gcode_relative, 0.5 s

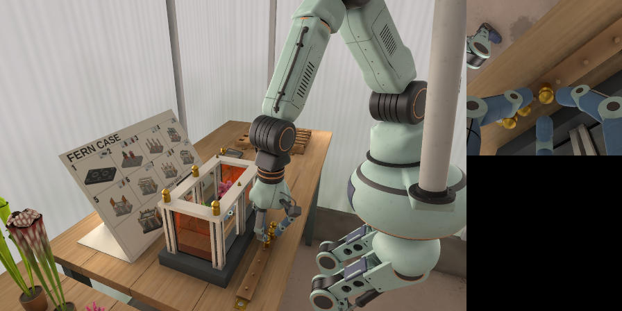R 235 368 58, 0 0 -100, 94 35 0, 28, tips 0 -22 146, 19 11 146, -19 11 146. Base. Camera 99 879 504, 37 -83 -42, -92 -40 -2

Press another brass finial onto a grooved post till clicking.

G91 G1 X0.5 Y0.1 Z-20.6
